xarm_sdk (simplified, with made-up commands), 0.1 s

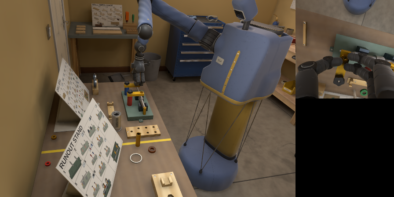R 650 -316 116, 3 -1 -100, 20 98 -1, 7, tips 0 -17 159, 15 16 160, -15 8 158. Base. Camera 1402 783 845, -52 -67 -53, -82 57 8
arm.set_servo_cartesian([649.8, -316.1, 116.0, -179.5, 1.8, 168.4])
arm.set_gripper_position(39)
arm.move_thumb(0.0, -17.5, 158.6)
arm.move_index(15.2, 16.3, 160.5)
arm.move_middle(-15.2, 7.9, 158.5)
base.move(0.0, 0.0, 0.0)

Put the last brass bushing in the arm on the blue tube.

arm.set_servo_cartesian([649.8, -316.2, 116.1, -179.5, 1.8, 168.4])
arm.set_gripper_position(41)
arm.move_thumb(0.0, -18.5, 159.1)
arm.move_index(15.2, 16.8, 160.5)
arm.move_middle(-15.2, 8.8, 158.4)
